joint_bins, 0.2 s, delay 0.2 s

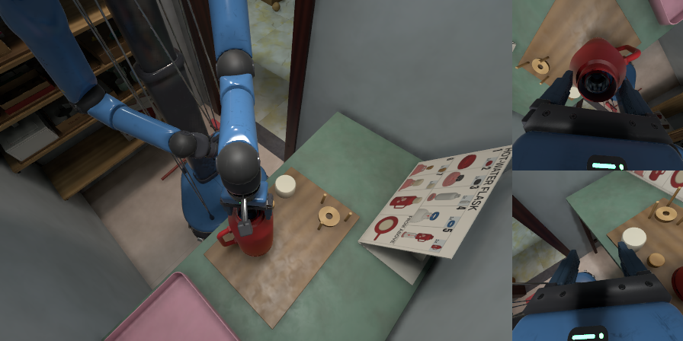R joints -24 -24 108 49 -50 115, 328 36 172, 30 77 -57, 93 -36 0, 72. L joints -36 37 69 0 -106 168, 535 -119 275, 1 -1 -100, -75 -66 0, 86. Torso joints 830. Base. Camera 741 -228 867, -41 29 -86, 65 75 -6

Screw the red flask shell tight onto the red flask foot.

128 128 128 128 128 128 194 128 128 128 128 128 128 112 128 128 128 128
